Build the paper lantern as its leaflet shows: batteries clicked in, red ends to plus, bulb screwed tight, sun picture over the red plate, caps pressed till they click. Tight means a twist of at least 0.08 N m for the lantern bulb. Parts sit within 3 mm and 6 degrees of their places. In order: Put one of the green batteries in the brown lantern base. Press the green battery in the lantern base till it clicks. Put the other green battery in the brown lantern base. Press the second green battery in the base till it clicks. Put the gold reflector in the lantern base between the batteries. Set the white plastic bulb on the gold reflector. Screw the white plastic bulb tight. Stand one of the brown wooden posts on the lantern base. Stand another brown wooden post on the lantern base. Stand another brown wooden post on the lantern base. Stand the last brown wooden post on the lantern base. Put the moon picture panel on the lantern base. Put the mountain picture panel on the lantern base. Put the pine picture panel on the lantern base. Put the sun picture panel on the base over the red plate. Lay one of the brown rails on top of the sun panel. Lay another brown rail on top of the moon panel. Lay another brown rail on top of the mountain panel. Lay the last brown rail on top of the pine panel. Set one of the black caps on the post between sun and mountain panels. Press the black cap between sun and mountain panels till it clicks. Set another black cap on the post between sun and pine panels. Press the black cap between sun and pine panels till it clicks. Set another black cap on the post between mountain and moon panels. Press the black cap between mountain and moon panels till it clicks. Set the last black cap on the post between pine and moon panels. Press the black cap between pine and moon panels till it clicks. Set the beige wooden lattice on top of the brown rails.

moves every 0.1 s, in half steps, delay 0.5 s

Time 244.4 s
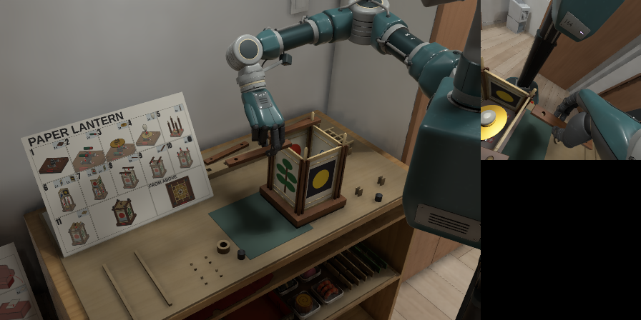C535 R519654487498600501546502411015t515530624i524559626m507560625r490542556l478542551e576597535

R577506523499494498500
R546520512e544510500
R518528504
R504520499
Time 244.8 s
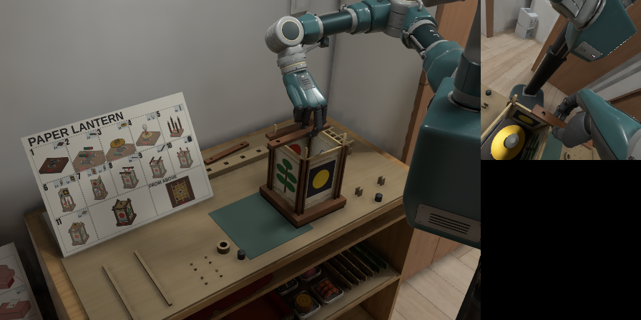C535 R542647494498600501550502413015t515530624i524559626m507560625r490542556l478542551e598595542

hold
hold
hold
R502502499498502501500
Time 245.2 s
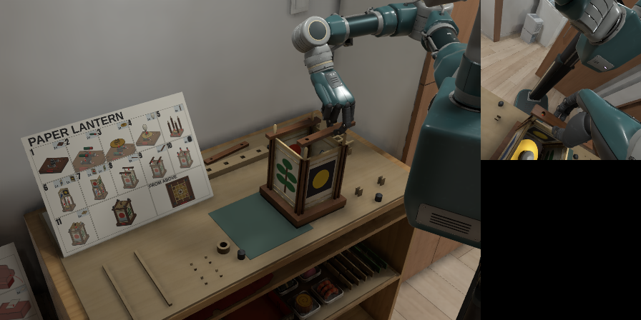C535 R556650499499600500553501415015t515530624i524559626m507560625r490542556l478542551e615598543

R502504499497504503500
R504504499497502503500
hold
hold
R499498496
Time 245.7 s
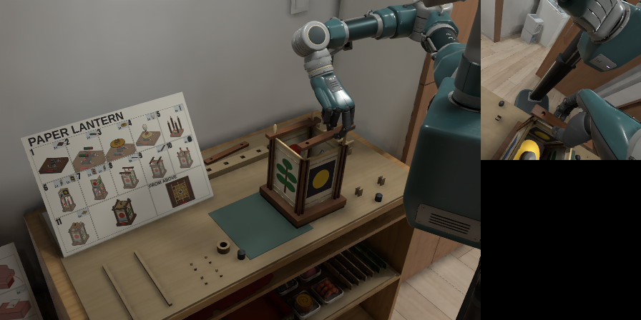C535 R556652499499600500553501415015t515530624i524559626m507560625r490542556l478542551e615599543

hold
hold
R501502497
R499506498
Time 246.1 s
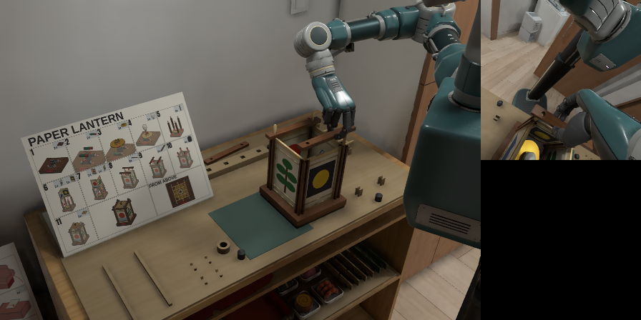C535 R557652499498600498552500414015t515530624i524559626m507560625r490542556l478542551e617600543

R499508496t504523492i498490496m498488494r500501500
R499508496
R501510496
R501510497500502500500
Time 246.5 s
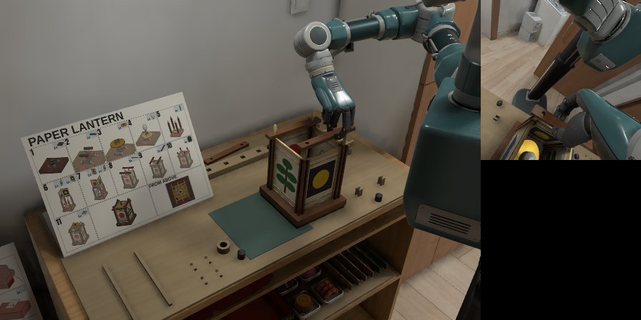C535 R556652499498600498552500414015t515530624i524559626m507560625r490542556l478542551e617600543

R501510497m500490495
R501510497
R501510497
R501510497
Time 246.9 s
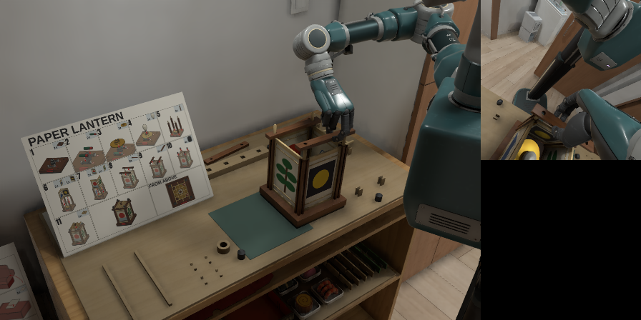C535 R556654499498600498552500414015t516530624i524560625m505559625r490543556l478542551e617600543

R501510496
R501510496
R499510498
R499508498
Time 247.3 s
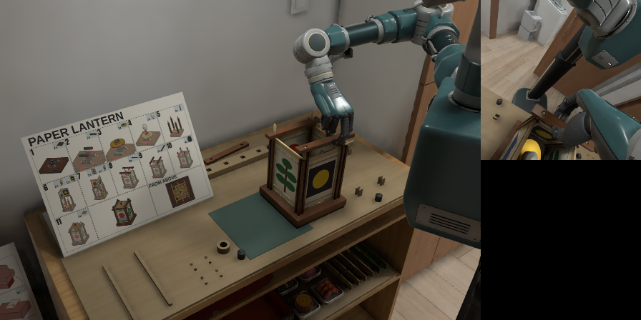C535 R556657499498600498551500414015t516530624i524560625m506560625r490543556l478542551e617601543

R501508497
R501510497t502523492
R501510497
R501510496
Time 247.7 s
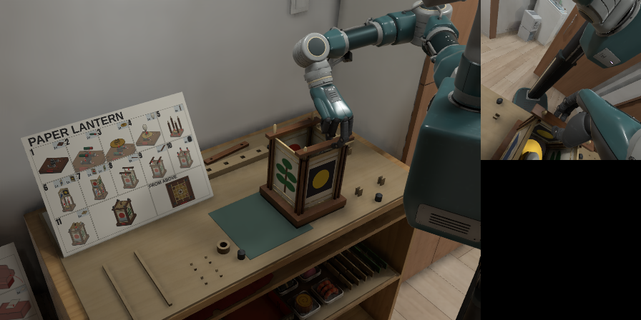C535 R556659499498600498551500414015t516530624i524560625m506560625r490543556l478542551e617602543

R501506496
hold
R499500498
hold
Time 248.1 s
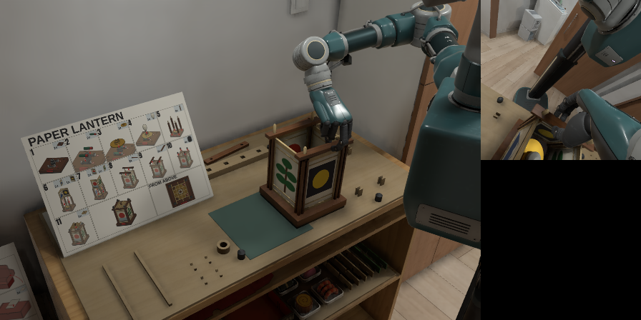C535 R556661499498600498551500414015t515530624i524560625m506560625r490543556l478542551e616603543

hold
R501500497
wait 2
Rt501513496i499494498m500494497
Rt500501500i500499500m500499500
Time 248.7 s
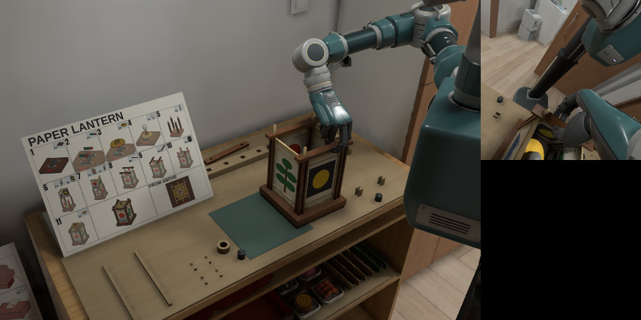C535 R556662499498600498551500414015t515530624i524560625m506560625r490543556l478542551e616603544

Rt500499500i500501500m500501500
Rt500499500i500502500m500501500
Rt500499500i500502500m500502500
Rt500498500i500503500m500502500
Rt500493500i500509500m500509500r500498502l500499501
Rt500494500r500499504l500499503
Rt500497500i499506500r500497505l500499503
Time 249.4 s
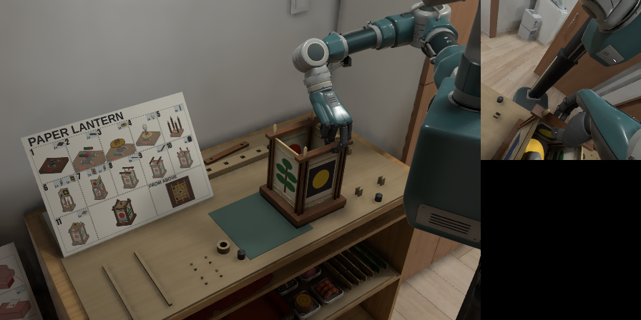C535 R556662499498600498551500414018t515528625i524561626m506561625r490543556l478542551e616603544

Rr500499506l501499505
hold
Rr500501503l500500503
R499486498r500500502l500500502
R499462498r500500502
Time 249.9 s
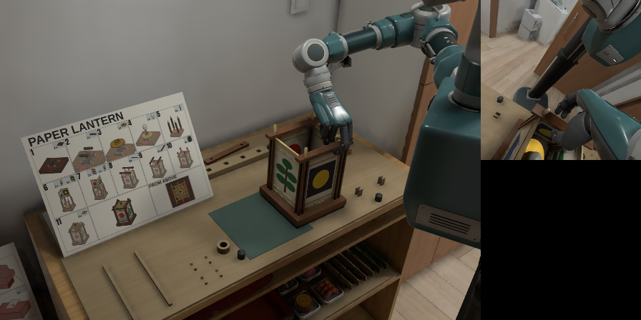C535 R556662499498600498551500414032t515523625i524569626m506569625r490541558l478541552e616603544

R489448510500512500500
R465452533500536500500l501500501
R443460555500556500500
R433466565499564498500l500499501
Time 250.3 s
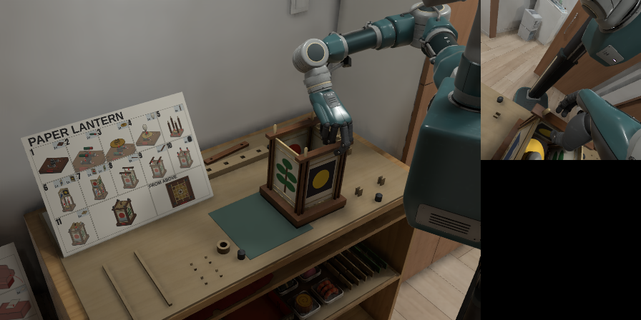C535 R556662499498600498551500414034t515522625i523571626m506571625r490540564l478540557e616603544

R429470566500566500500e497488499
R429478566502568499500
R428484569502568499500
R426492569502568499500
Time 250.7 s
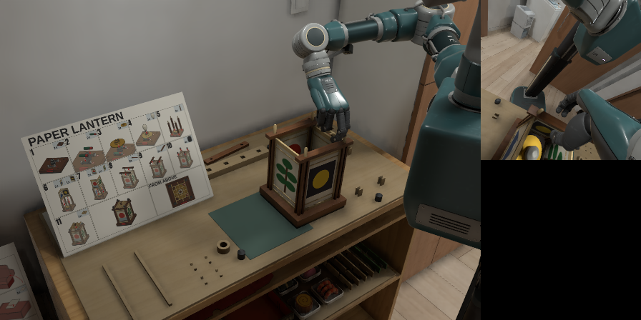C535 R553653502497600498540500408034t515522625i523571626m506571625r490540566l478540559e618601543

R426498569503568501500
R426500569503568501500e483492499
R428502569501568502500e477488499
R430506568503568501500
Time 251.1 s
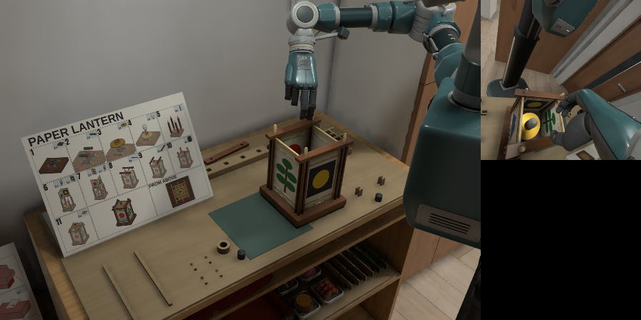C535 R538647518498600499492499400034t515522625i523571626m506571625r490540566l478539560e617599543

R434518562502568499500
R442534553502570499500
R452554546503570501500
R460572537503568501500e485502499
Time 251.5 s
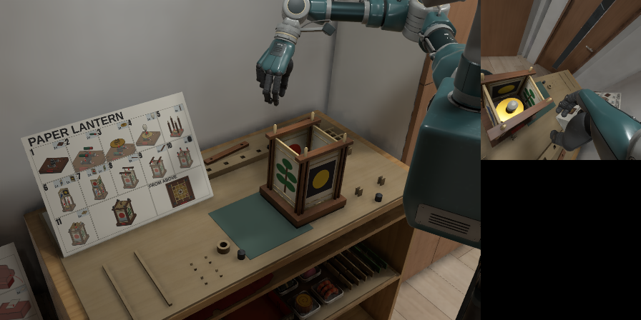C535 R522646534499600500444499417034t515522625i523571626m506571625r490540566l478539560e613598543

R466586530501568502500e474496498
R469594527503568501500e465500497
R472596524503568501500e459514497
R474594522503566501500e453534497
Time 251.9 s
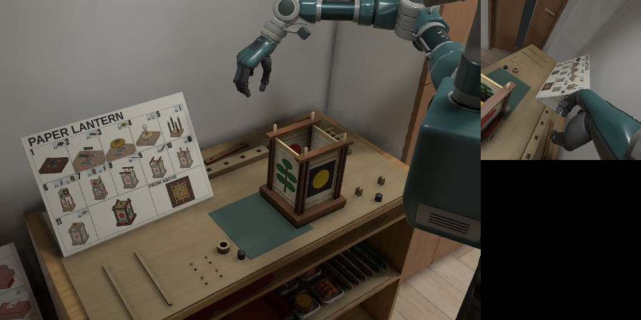C535 R508650548500600501410500455034t515522625i523571626m506571625r490540566l478539560e608598543

R474594522503566501500e443542494
R472596524500566500500
R474594522500564500500
R477586518503556501500
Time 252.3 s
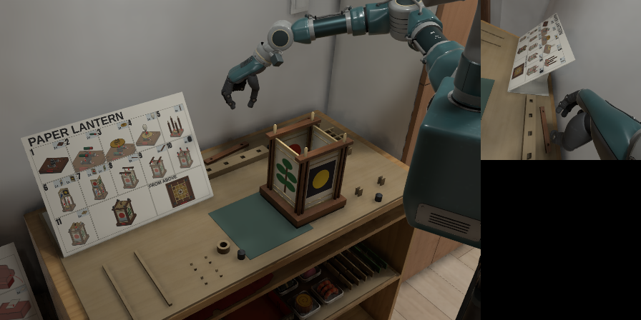C535 R500667557500600501400500505034t515522625i523571626m506571625r490540566l478539560e602597543

R483572512503542501500
R493558504502522499500
R499540498502508499500
R501520497
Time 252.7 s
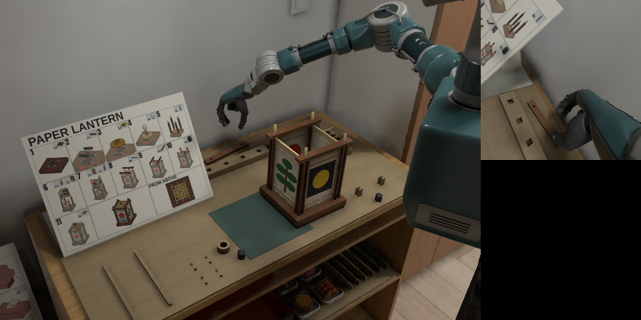C535 R494687563500600500415500552034t515522625i523571626m506571625r490540566l478539560e591605541

R501504496
hold
hold
R501508496e488502496
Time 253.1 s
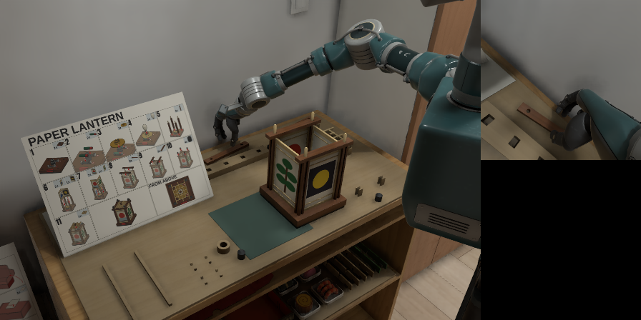C535 R490703567500600500435500576034t515522625i523571626m506571625r490540566l478539560e579614537

R501516496
R499518496
R501518496502502499500
R501518496
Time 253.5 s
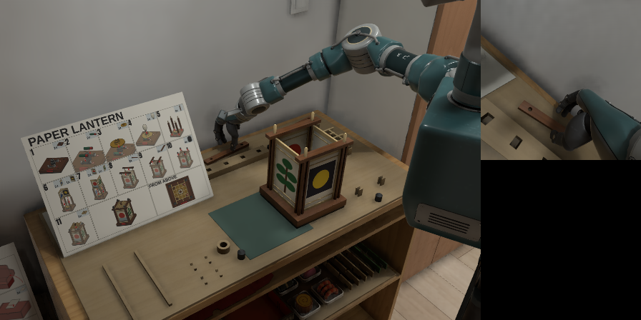C535 R490706567500600501435499576034t515522625i523571626m506571625r490540566l478539560e578616537

R499516496
hold
R501502497
hold
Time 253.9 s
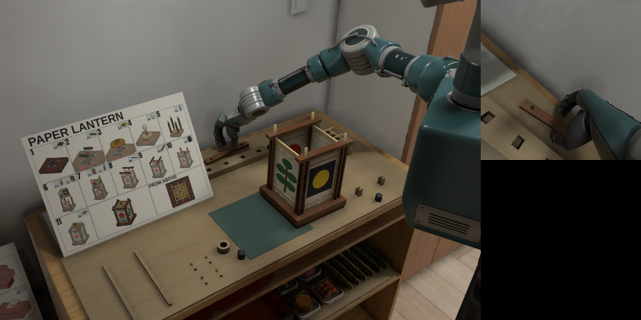C535 R490709567500600501435499576034t515522625i523571626m506571625r490540566l478539560e577617536

hold
Rt500503500i500497500m500498500
Rt500506500i500494500m500496500
Ri500494500m500496500
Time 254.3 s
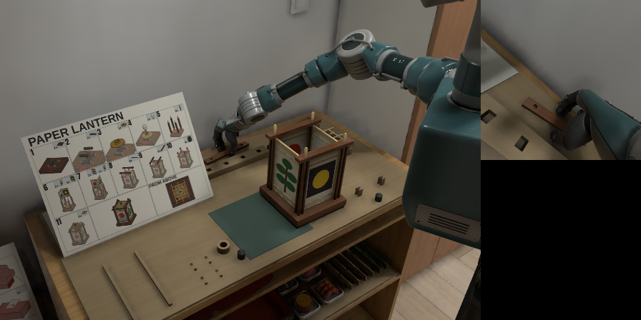C535 R490712566500600502436499577034t515522625i523571626m506571625r490540566l478539560e575619535

Rt500506500i500494500m500496501
Rt500506500i500494500m500496501
Rt500506500i500494500m500495500
Rt500507499i500494499m500494499
Rt500503499i500498499m500494499
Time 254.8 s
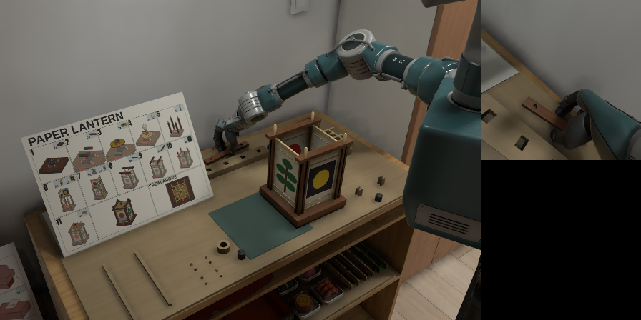C535 R490712566500600502436499577028t515525625i523567626m506568625r490540566l478539560e575619535

Rm500495500
Rt501509498i499496499m500498499
Rt501518495i499492498m500495497r500500497l501501498
Rt503527491i498489496m499492495
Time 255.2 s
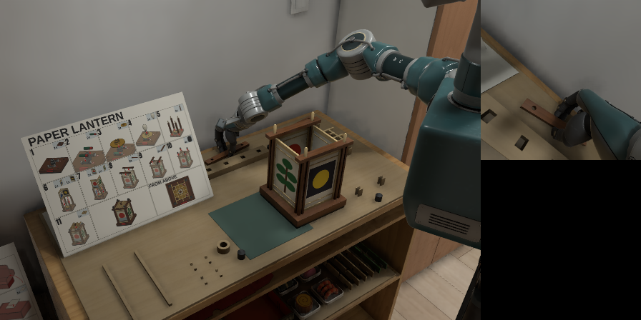C535 R490712566500600501436499577019t515528625i524561626m506563626r490540566l478539560e575619535

R503496497t503526491i498488496m499490495r500500497l501501497
R505474496500498500500r500500497
R508446493501492502500r500500497l500500498
R521418482501478502500r500500497l500500498e553446525
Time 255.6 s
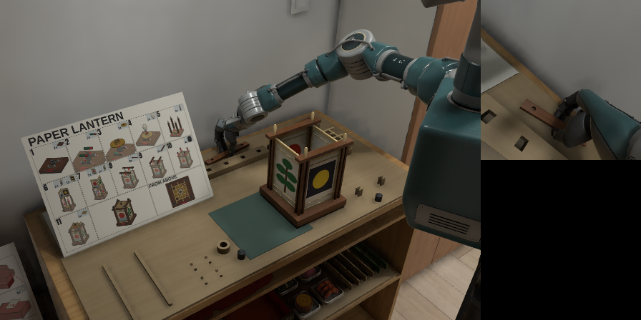C535 R490712566500600501436499577017t515528625i524559625m506560626r490540566l478539560e575619535

R537402471500466500500r500500497l500500498e569438530
R544394466500458500500
R545392464500456500500i498487495r500501497l500501498
R545392464500456500500e584450512
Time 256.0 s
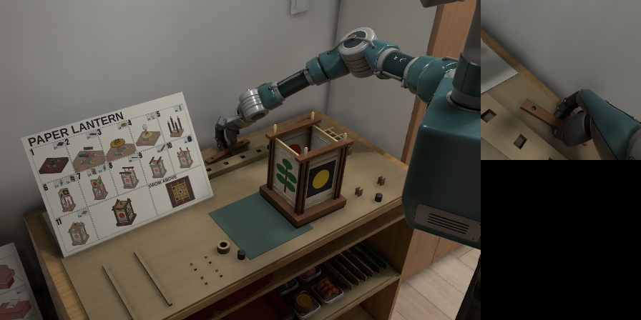C535 R490709566500600501435499576015t515530625i524560626m506560625r490540562l479540556e576618536

R547394463500454500500e582456506
R551398457499454498500r500501499l500501498
R562406452497454499500
R572420444497452499500
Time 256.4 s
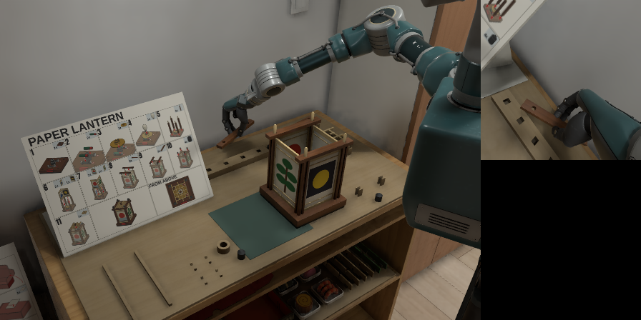C535 R498688561499600502418498557015t515530625i524560626m506560625r490540559l479540554e591606541

R581436439500452500500r499501499
R588452435500452500500
R593462431497454499500
R594468428497456499500
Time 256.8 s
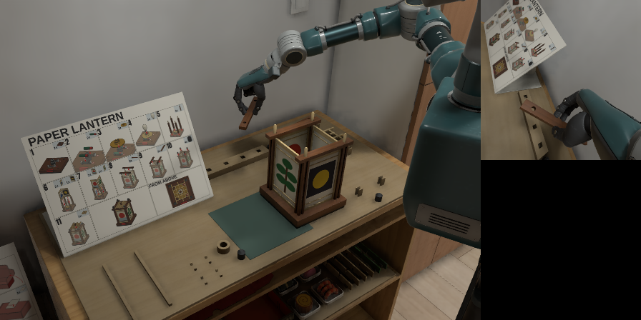C535 R508666553499600502404498527015t515530625i524559626m506560625r490542557l478542552e610597543

R594470428499456498500
R594470428499456498500
R591472431497456499500
R578480442497462499500
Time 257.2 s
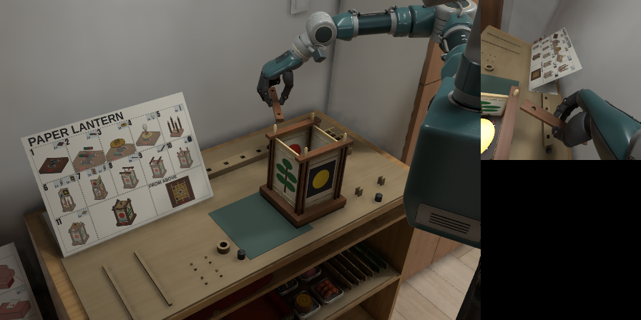C535 R526654540498600502400498493015t515530625i524559626m506560625r490543556l478542551e630600541

R561490454499472498500e537528477
R533510472499484498500e518522485
R511526488
R501522497
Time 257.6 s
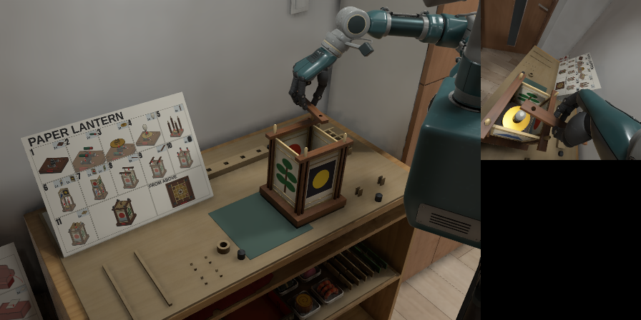C535 R546647525498600501408498462015t515530625i524559626m506560625r489543556l478542551e647607536

R501508497499500498500
hold
hold
R499508498498502501500
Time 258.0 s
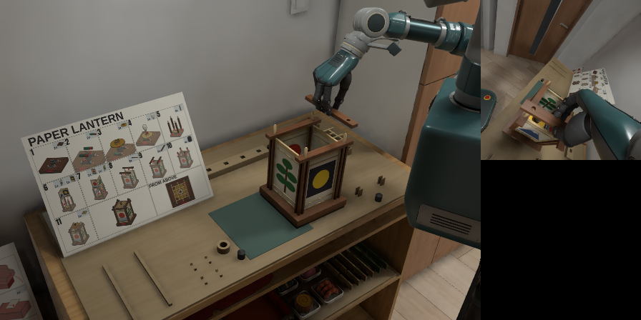C535 R556647517498600500415498447015t515530625i524559626m506560625r489543556l478542551e655613531

R499516498496506501500
R500518500496506501500
R499512498498506501500
R499506498
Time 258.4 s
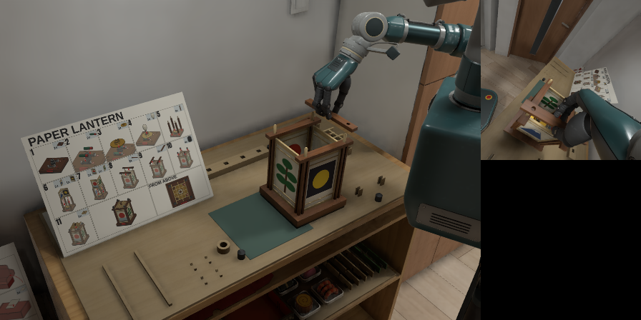C535 R556649517498600500416499446015t515530625i524559626m506560625r489543556l478542551e656613531

hold
hold
hold
R501502497498500501500
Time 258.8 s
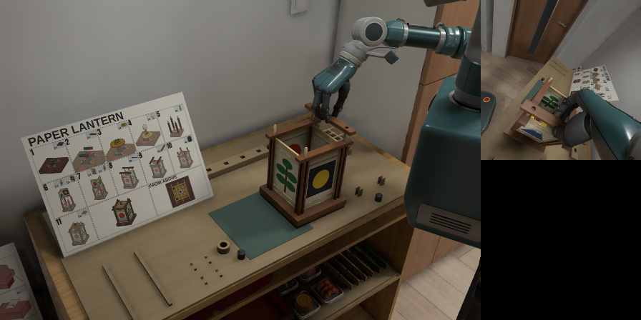C535 R556652517498600498414497449015t515530625i524559626m506560625r489543556l478542551e656614531

R501508497
R501510497
R501508497
R501508496
R501510496
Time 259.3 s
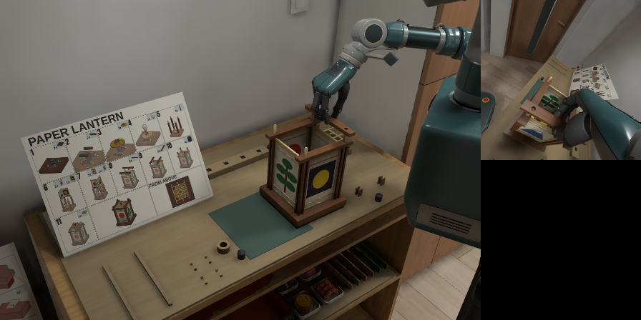C535 R556653517498600497413497450015t515530625i524559626m506560625r489543556l478542551e657614530

R501510497
R501508497
R499508498
R499508496
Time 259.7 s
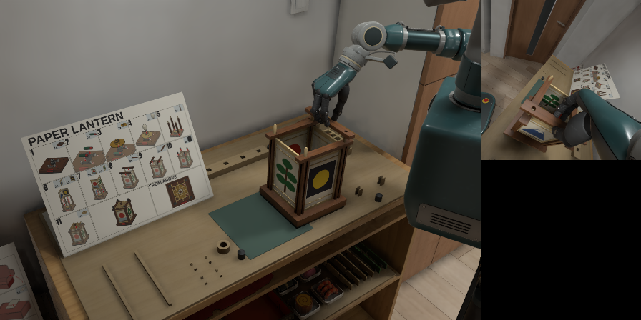C535 R556655517498600496413496450015t515530625i524559626m506560625r489543556l478542551e657614530

R501510496
R501510497
R501508497
R499508498
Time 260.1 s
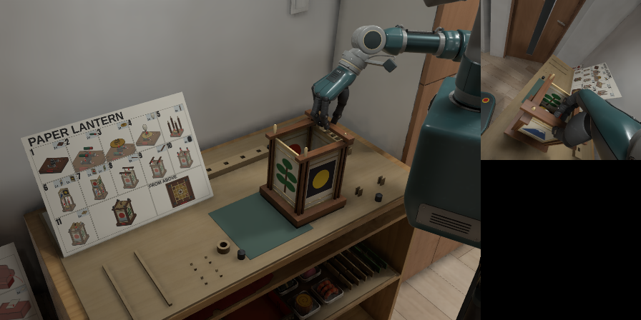C535 R556657517498600496413496451015t515530625i524559626m506560625r489543556l478542551e657614530

hold
R501498497
hold
hold
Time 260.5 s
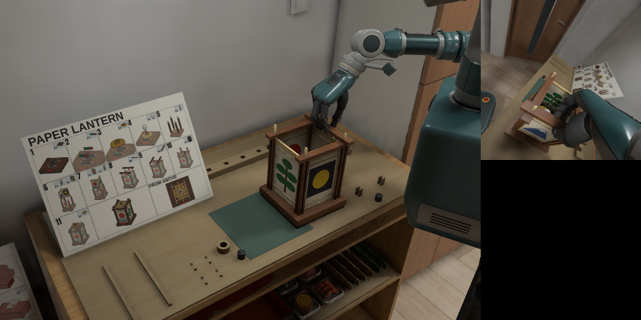C535 R556660517498600497413496450015t515530625i524559626m506560625r489543556l478542551e657614530

hold
hold
hold
Rt502517495i498490497m500493497
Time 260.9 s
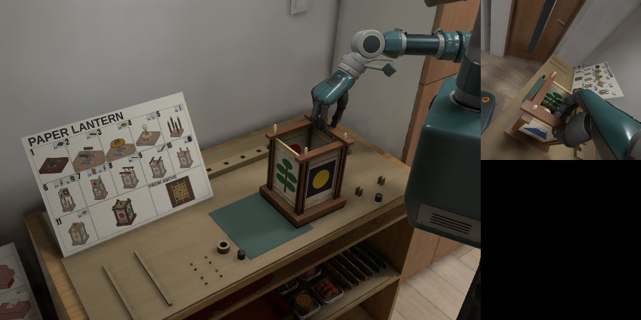C535 R556660517498600497413496450015t515530625i524559625m506560625r489543556l478542551e657614530

Rt501505499i499497499m500498499
Rt500499500i500501500m500501500
Rt500499500i500501500m500501500
Rt500499500i500502500m500502500
Rt500498500i500502500m500502500
Rt500495500i500508500m500506500r500499502l500499501
Rt500493500i500510500m500508500r500499504l500498504
Rt500496500l501497504
Rr500499506l501499505
hold
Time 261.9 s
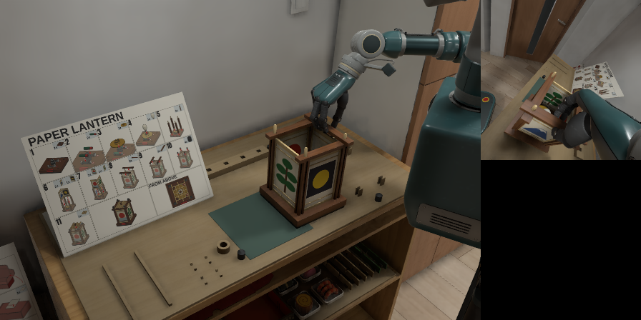C535 R556660517498600497413496450020t515528625i524562626m506563625r489543556l478542551e657614530

Rr500499505l501500503
R501494496r500500502
R501472496r500500502l500500502
R500444500
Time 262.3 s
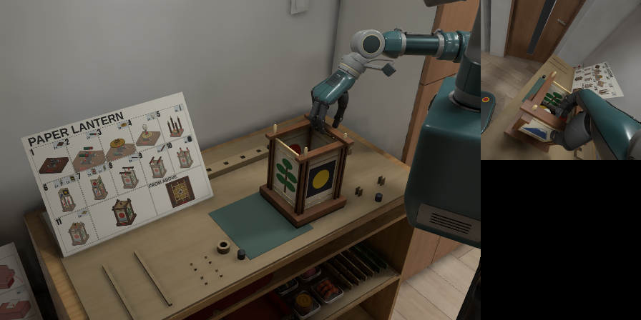C535 R556660517498600497413496450034t514522625i524571626m506570625r490541559l478540554e657614530

R500414506l500500501
R496402520500504500500
R486424551502520499500
R472460581502538499500
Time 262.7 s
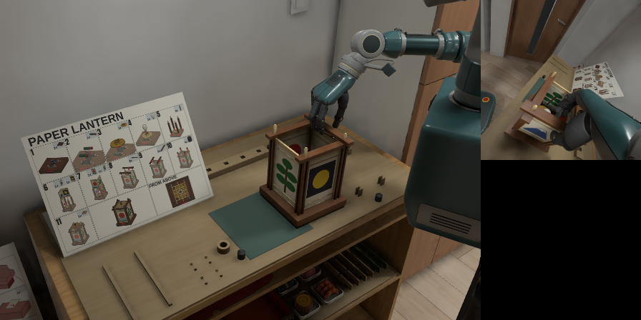C535 R556659517498600497413496451035t514522625i524572626m506571625r490540565l479539558e657614530

R463506597502550499500
R460540600502554499500
R460556602502556499500
R460558602502558499500
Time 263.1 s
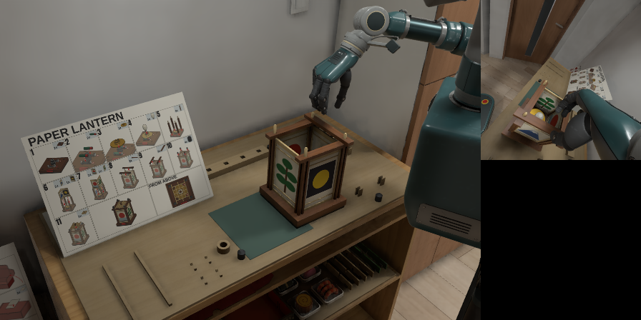C535 R556643520497600497413496452035t514522625i524572626m506571625r490540566l478539560e656612531

R462560599504558499500
R467564597504556499500
R478572596504552499500
R490578594502546499500e462490513
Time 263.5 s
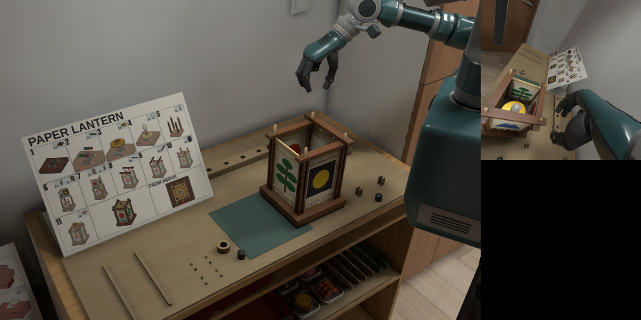C535 R549642540497600498401497483035t514522625i524572626m506571625r490540566l478539560e652609533

R503584590502540499500e465492510
R516588585504534499500e468498511
R526590582504530499500
R529592579502528499500
